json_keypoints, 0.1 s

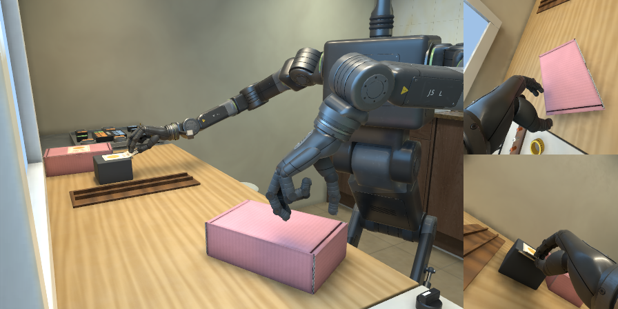R 381 -698 928, 67 -30 -68, 62 -27 74, 0, tips 15 42 123, 24 53 125, 7 54 125, -10 40 60, -21 40 55. L 604 102 980, -7 16 -99, -38 91 17, 62, tips 15 -8 124, 24 -86 126, 6 -85 125, -10 -40 66, -21 -39 60. Base. Camera 1127 376 1223, -74 -62 -24, -64 77 -3
{"right": {"points": [300.0, -662.2, 1008.9, 374.6, -695.2, 920.3, 387.0, -700.6, 935.0], "thumb": [15.3, 41.6, 123.3], "index": [23.6, 53.4, 124.8], "middle": [7.4, 54.2, 125.3], "ring": [-9.6, 40.3, 60.2], "little": [-21.0, 40.0, 54.6]}, "left": {"points": [612.2, 82.9, 1098.1, 588.8, 139.0, 986.8, 620.1, 64.6, 972.8], "thumb": [14.8, -8.5, 124.3], "index": [24.0, -85.7, 125.6], "middle": [6.0, -85.2, 125.5], "ring": [-9.6, -39.8, 66.0], "little": [-20.9, -38.9, 59.5]}, "base": [0.0, 0.0, 0.000]}

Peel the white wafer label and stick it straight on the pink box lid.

{"right": {"points": [301.0, -662.9, 1024.3, 374.9, -695.4, 935.0, 387.6, -701.0, 949.8], "thumb": [17.0, 57.3, 116.9], "index": [21.7, 44.6, 120.8], "middle": [5.4, 42.2, 119.2], "ring": [-9.6, 40.8, 57.6], "little": [-20.9, 40.2, 53.1]}, "left": {"points": [613.1, 82.6, 1097.7, 589.7, 138.6, 986.4, 620.9, 64.5, 972.5], "thumb": [14.9, -8.2, 124.3], "index": [24.0, -85.9, 125.6], "middle": [6.0, -84.4, 125.0], "ring": [-9.6, -39.8, 65.9], "little": [-20.9, -39.2, 60.0]}, "base": [0.0, -0.1, 0.000]}
